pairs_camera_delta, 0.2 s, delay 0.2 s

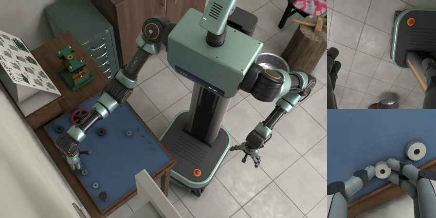R -402 251 1685, -2 46 89, 13 88 -46, 16, tips 0 -17 145, 12 16 146, -12 16 146. L 414 244 1835, -2 46 89, -84 -49 23, 126, tips 0 75 145, 12 -74 147, -12 -74 147. Base. Camera 2446, 2 -46 -89

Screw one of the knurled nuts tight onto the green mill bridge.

R: position x=+1 y=-2 z=-4 grip=-15 thumb thumb_x=+0 thumb_y=+7 thumb_z=-2 index index_x=+0 index_y=-6 index_z=-2 middle middle_x=+0 middle_y=-5 middle_z=-2 | L: position x=+0 y=+0 z=+0 rotation rx=+0.1 ry=+0.0 rz=+0.0 | base forward=+0 left=+0 turn_left=+0.0
